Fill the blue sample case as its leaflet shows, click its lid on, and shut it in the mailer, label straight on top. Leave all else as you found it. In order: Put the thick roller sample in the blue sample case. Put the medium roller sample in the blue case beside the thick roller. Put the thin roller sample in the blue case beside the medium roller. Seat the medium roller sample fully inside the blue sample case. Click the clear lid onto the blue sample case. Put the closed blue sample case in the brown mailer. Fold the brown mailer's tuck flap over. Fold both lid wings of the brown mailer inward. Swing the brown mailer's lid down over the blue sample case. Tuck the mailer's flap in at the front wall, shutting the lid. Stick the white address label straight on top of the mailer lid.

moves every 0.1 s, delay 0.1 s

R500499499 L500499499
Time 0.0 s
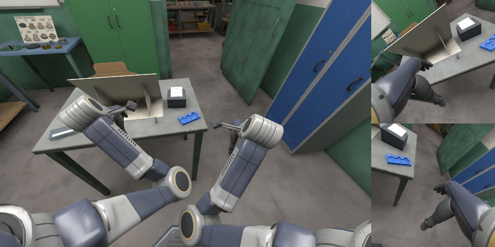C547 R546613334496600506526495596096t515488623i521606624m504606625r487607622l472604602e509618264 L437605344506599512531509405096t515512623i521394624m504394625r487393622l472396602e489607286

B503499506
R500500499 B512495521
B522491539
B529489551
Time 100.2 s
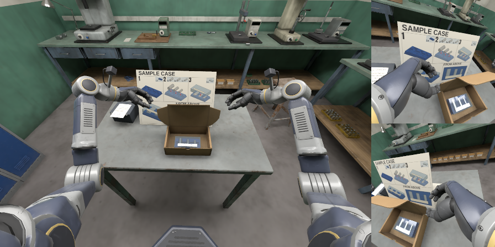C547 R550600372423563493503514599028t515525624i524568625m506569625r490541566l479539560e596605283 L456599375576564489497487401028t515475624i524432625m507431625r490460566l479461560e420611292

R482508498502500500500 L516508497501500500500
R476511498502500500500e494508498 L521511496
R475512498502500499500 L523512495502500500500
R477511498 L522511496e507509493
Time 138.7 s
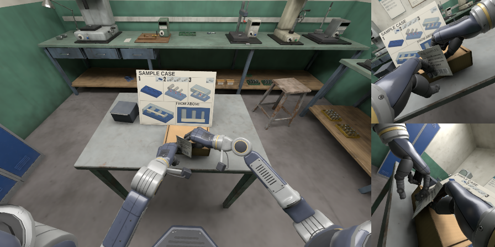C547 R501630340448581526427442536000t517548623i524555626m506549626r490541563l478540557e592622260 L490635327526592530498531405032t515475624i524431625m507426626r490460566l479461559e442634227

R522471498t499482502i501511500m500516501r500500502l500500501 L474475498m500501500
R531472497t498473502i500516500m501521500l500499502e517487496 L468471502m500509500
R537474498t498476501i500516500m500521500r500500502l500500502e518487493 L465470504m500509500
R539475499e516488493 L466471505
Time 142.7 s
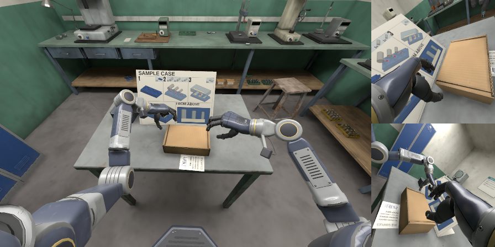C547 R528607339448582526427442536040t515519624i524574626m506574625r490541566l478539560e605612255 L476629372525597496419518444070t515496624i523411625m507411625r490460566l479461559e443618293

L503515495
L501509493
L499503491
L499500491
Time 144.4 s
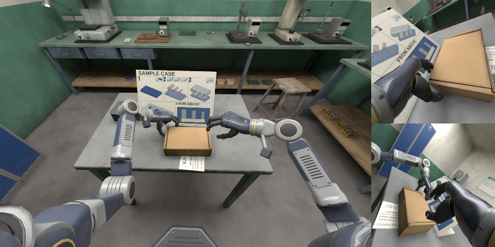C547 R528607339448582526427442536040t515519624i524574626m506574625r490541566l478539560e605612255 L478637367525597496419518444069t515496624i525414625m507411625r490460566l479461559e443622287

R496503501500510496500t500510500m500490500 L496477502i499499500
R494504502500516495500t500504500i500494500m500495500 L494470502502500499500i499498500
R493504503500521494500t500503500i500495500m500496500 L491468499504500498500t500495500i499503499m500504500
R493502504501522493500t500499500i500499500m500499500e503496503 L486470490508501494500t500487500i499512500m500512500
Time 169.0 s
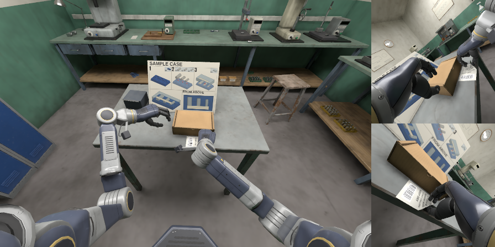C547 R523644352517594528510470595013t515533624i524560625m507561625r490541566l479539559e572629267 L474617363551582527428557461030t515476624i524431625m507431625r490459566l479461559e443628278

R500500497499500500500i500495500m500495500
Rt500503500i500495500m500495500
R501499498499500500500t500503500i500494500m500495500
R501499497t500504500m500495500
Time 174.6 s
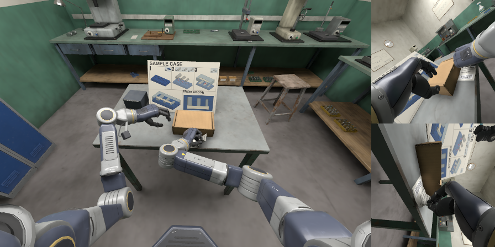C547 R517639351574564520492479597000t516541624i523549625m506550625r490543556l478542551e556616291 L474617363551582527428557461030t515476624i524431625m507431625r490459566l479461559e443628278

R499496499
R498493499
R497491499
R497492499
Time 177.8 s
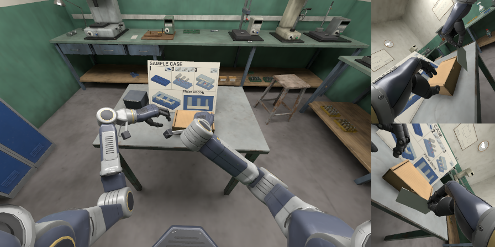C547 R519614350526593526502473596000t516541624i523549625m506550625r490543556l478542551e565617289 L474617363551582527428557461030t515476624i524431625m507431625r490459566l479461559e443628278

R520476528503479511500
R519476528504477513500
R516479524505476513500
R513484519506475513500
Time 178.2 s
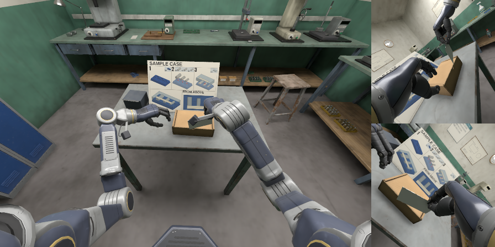C547 R525604362501594534477467592000t516541624i523549625m506550625r490543556l478542551e575617285 L474617363551582527428557461030t515476624i524431625m507431625r490459566l479461559e443628278

R510489515507475514500
R507493510508475514500
R505496507508476514500
R504498505508476514500
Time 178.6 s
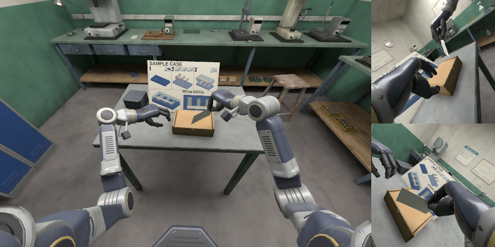C547 R528600368474589537456454577000t516541624i523549625m506550625r490543556l478542551e582618279 L474617363551582527428557461030t515476624i524431625m507431625r490459566l479461559e443628278

R504499504509476513500
R503500504509476513500
R503500503509476513500
R503500503509476512500
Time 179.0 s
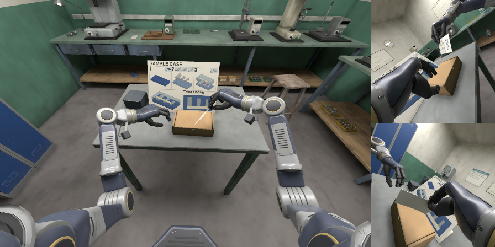C547 R528599370441575531442434548000t516541624i523549625m506550625r490543556l478542551e584618278 L474617363551582527428557461030t515476624i524431625m507431625r490459566l479461559e443628278

R503499504508478511500
R502498503506483509500
R501498502505488507500
R500499500503493504500t507542473i493477487
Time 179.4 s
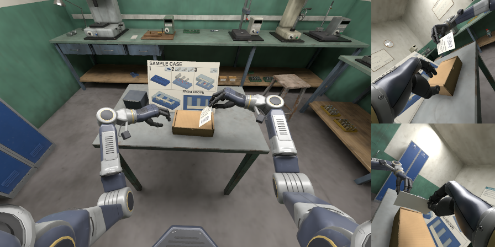C547 R529599372423561519443421524000t516541624i523549625m506550625r490543556l478542551e582613286 L474617363551582527428557461030t515476624i524431625m507431625r490459566l479461559e443628278

hold
hold
B501499501
B508495511
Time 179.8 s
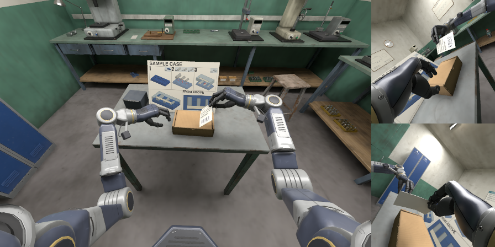C547 R529598372421559517444420520000t516541624i523549625m506550625r490543556l478542551e581611288 L474617363551582527428557461030t515476624i524431625m507431625r490459566l479461559e443628278

B520488527
B532482542
R502502504 B538479548
B535481544
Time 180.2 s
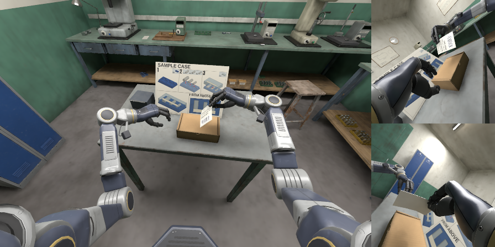C547 R529598373421559517444420520000t516541624i523549625m506550625r490543556l478542551e581611286 L474617364551582527428557461030t515476624i524431625m507431625r490459566l479461559e443628278

B524486531
B509494514
hold
hold
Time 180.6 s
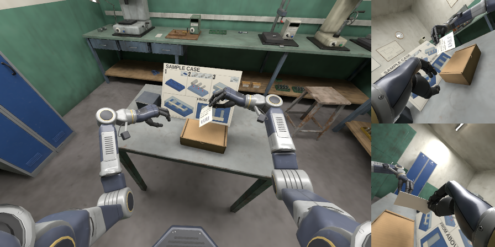C547 R529599371421559516444420520000t516541624i523549625m506550625r490543556l478542551e580611285 L473618362551582526428557461030t515476624i524431625m507431625r490459566l479461559e442628275

hold
hold
hold
hold
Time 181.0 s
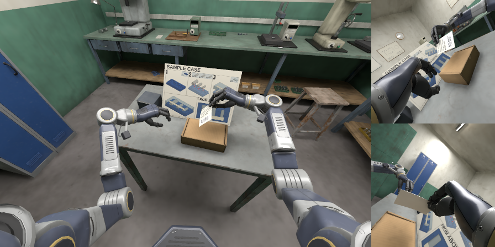C547 R529599372421559517444420520000t516541624i523549625m506550625r490543556l478542551e581611288 L474618363551582527428557461030t515476624i524431625m507431625r490459566l479461559e443628278

hold
hold
hold
R500508499500500501500 L509500502500503500500t500496500i500504500m500504500
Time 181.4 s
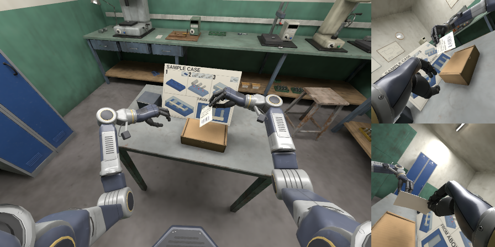C547 R529598372421559517444420520000t516541624i523549625m506550625r490543556l478542551e581611288 L474617363551582527428557461030t515476624i524431625m507431625r490459566l479461559e443628278

R500516499501500502500 L519500504500506500500
R500520499501500502500 L524499505500507500500t500496500i500504500m500504500
R500520498500500502500 L525499506500507500500t500497500i500504500m500504500
R499518497500500502500 L526499506501508500500t500497500i500504500m500504500
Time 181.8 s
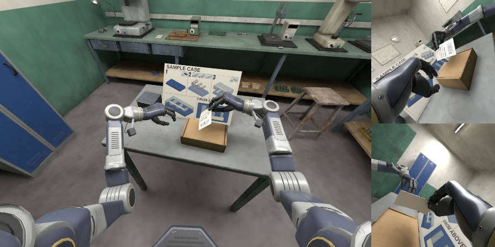C547 R529605372420557517446418520000t516541624i523549625m506550625r490543556l478542551e579613287 L482617365553582522425557468022t515471624i524435625m507435625r490459566l479461559e444626281

R499516498 L525499505501508500500t500497500i500504500m500504500
R499510499 L523499504500507500500t500497500i500505500m500504500
R500504499 L519499504500506500500t500497500i500505500m500504500
R500501498501500500500 L512499502t500496500i500505500m500504500
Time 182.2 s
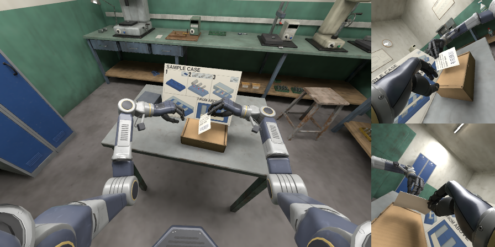C547 R529611371419556517447417519000t516541624i523549625m506550625r490543556l478542551e578615286 L493618367555582516421557476013t515468624i524440625m507440625r490459566l479461559e446623286

L505499500t500496500i500505500m500504500
Lt500496500i500505500m500504500
R499498499 L500499499500501500500t500496500i500505500m500504500
Lt500496500i500504500m500504500
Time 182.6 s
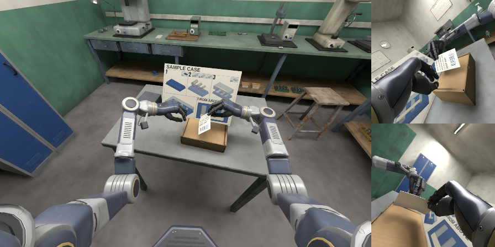C547 R529612371419556518447417519000t516541624i523549625m506550625r490543556l478542551e578615285 L495617368555582515421557478004t515464624i524446626m507444625r490459566l479461559e447622288

Lt500496500m500504500
Lt500496500
Lt500499500i499501500m499500500
Lt501488495i498506497m499506497r500500499l500500499
Lt503473488i496514494m499513493r500500497l501500497
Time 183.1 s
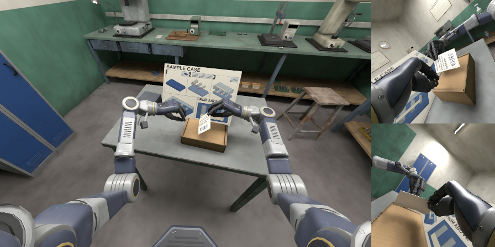C547 R529611371419556518447417519000t516541624i523549625m506550625r490543556l478542551e578615286 L495617368555582515421557479000t515460624i524449626m507449625r490459566l479461559e447621289

Lt504469484i495516492m499515491
Lt503479490i496511495m501510495r500500497l501499497
Lt502494497i497505497m502501499r500500497l501499498
R499499499 Lt499506502i499501500m500494504r500500497l500500498
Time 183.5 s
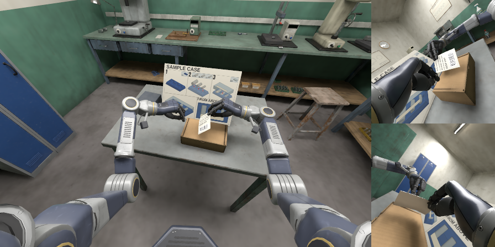C547 R529611371419556518447417519000t516541624i523549625m506550625r490543556l478542551e578615286 L495617368555582515421557479000t516446620i525453624m505458620r490460563l479461556e447621289

Lt498509502i500499501m500491506r500500497l500500498
Li500499501r500500497l500500498
Lt498509502m499491506r500499498l500499499
Li501500500r499499500
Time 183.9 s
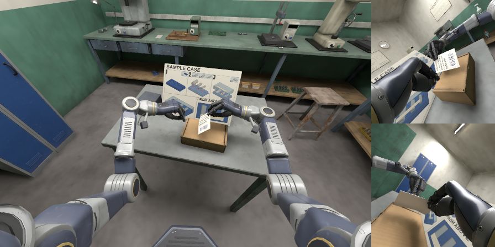C547 R529611371419556518447417519000t516541624i523549625m506550625r490543556l478542551e578615286 L495617368555582515421557479000t515449619i525450626m505460619r490460559l479460554e447621289

R500502498499501501500 Lt497508502i501499500l500500501
R500506498498502502500 Lt497508502m499490507r500500501
R499509498498503503500 Lt497509502r500500501
R499510498498504503500 Li501497501m498490507
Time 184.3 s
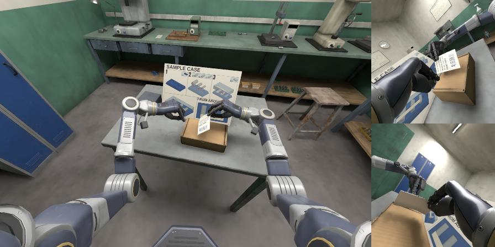C547 R529613371418554518449416522000t516541624i523549625m506550625r490543556l478542551e577616285 L495617368555582515421557479000t515450619i525452625m505461619r490459560l478460554e447621289

R499509498498504503500 Lt496508501i502497501m498489507
R500508498498504503500
R500506498499503502500 Li502497501
R500503499 Lt495508502
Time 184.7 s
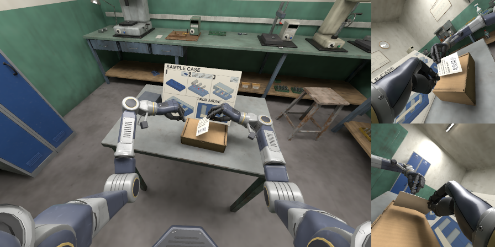C547 R529617371417551522455415527000t516541624i523549625m506550625r490543556l478542551e575620281 L495617368555582515421557479000t516451618i526451625m505462619r490459560l478460554e447621289

R499501499
R499500499500500501500 Lt495508502m497489507
hold
R500499499500500500500
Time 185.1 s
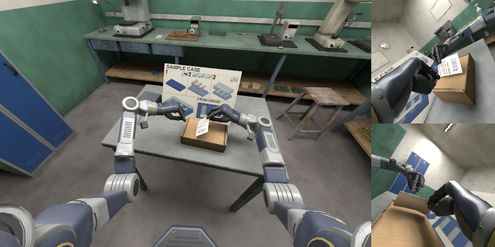C547 R529618371416550522456415527000t516541624i523549625m506550625r490543556l478542551e575620280 L495617368555582515421557479000t516452618i528448626m504458622r490459560l478460554e447621289

Li499501500
Li498501500
Lt500486494i496509497m500507496r500500501l501500501
Lt502471484i494517492m499515490r500499500l501500500
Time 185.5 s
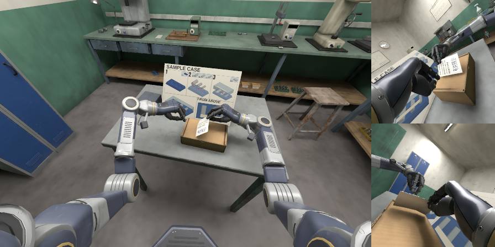C547 R529618371417550522456415527000t516541624i523549625m506550625r490543556l478542551e575620280 L495617368555582515421557479000t512458619i526449626m502451626r490459560l478460554e447621289

Lt504465477i493519489m499519487r500499498l500499499
R499501499 Lt502475484i498513492m498517489l500500498
R499503499 Lt503482489i503507497m493515491r500499497l500499498
R500505498 Lt502491494i504500501m493511494r500499497l500499498
